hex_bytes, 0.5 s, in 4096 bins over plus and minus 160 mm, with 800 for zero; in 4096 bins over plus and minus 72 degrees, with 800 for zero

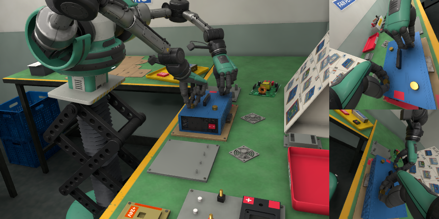R 61 402 938, 0 100 -1, 66 1 75, 10, tips 16 34 124, 23 58 125, 6 59 125, -10 42 57, -22 41 52. L 188 404 1039, 2 100 1, -24 0 97, 9, tips 16 -35 124, 24 -59 125, 6 -59 125, -10 -41 57, -22 -41 52. Base. Camera 492, -3 41 91, 100 8 0

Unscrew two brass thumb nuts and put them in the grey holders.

8057FF7FE80A808544FFF8008008008008008008008008008008008007FA8107EF80C7FD80C7F4805544FFF8008008008008008008008008007F57ED7ED7F97F77EE800800800
